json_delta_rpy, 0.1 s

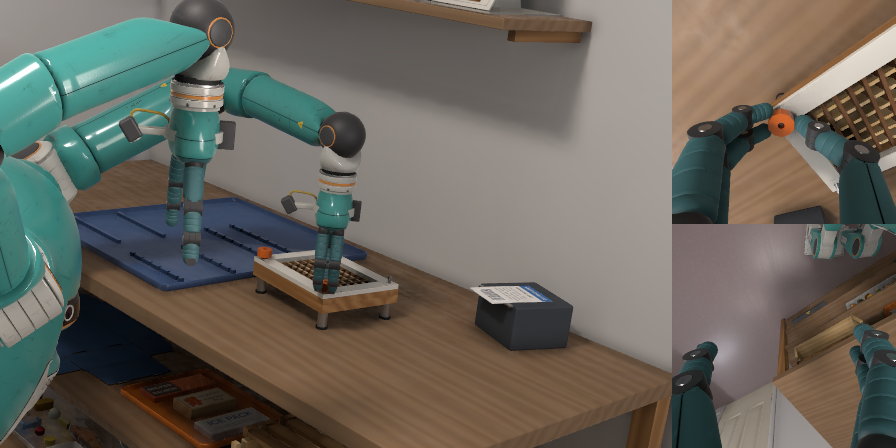R 292 -329 270, 0 0 -100, 0 100 0, 126, tips 0 -75 146, 12 74 147, -12 74 147. L 557 82 83, 0 0 -100, 24 97 0, 20, tips 0 19 146, 12 -18 146, -12 -19 147. Base. Camera 177 -1576 637, 22 94 -26, 97 -20 11

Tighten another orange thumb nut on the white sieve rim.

{"left": {"grip": 0.03, "thumb": {"thumb_x": 0.0, "thumb_y": 3.5, "thumb_z": -0.8}, "index": {"index_x": 0.0, "index_y": 1.8, "index_z": 0.0}, "middle": {"middle_x": 0.0, "middle_y": -2.2, "middle_z": -0.3}}}
